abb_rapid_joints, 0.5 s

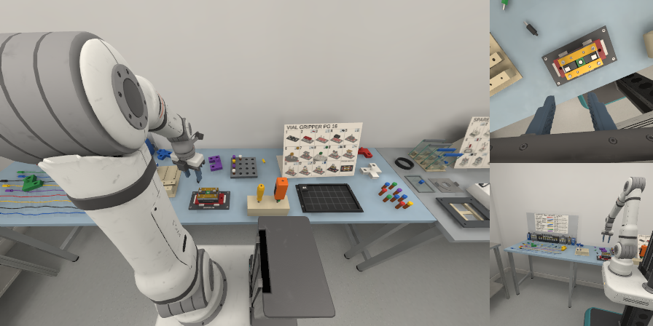R joints 79 5 129 1 47 30, 133 -358 221, 1 0 -100, -94 34 -1, 44. Torso joints 525. Base. Head -90 46. Camera -77 69 738, 0 -70 -72, -100 0 0
MoveAbsJ [78.7,4.7,128.7,0.6,46.6,30.4], vmax, fine, tool0;
g_MoveTo 44.4;
Set_torso [524.8];
Set_base [0.0,0.0,0.0];
Set_head [-90.0,45.9];

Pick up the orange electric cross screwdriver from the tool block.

MoveAbsJ [97.6,-2.2,125.7,0.3,56.8,40.6], vmax, fine, tool0;
g_MoveTo 57.9;
Set_head [-89.9,45.9];
